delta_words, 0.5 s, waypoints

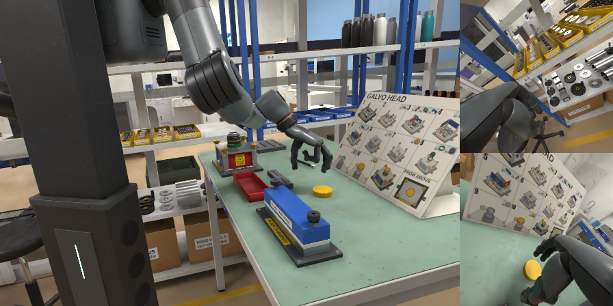R 217 297 821, 0 100 0, 93 0 -38, 69, tips 17 4 124, 27 89 125, 6 90 124, -13 40 67. L -592 289 1116, 1 100 0, 46 -1 -89, 12, tips 16 -32 123, 25 -61 124, 6 -61 125, -13 -40 67. Base. Camera 377, -2 28 96, 100 8 0

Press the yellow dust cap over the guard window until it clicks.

R right 29 down 18 near 39 cw 9 open 1t500500500i500500500m500500500r500500499 L right 0t500500500i500500500m500500500r500500500 B500500500
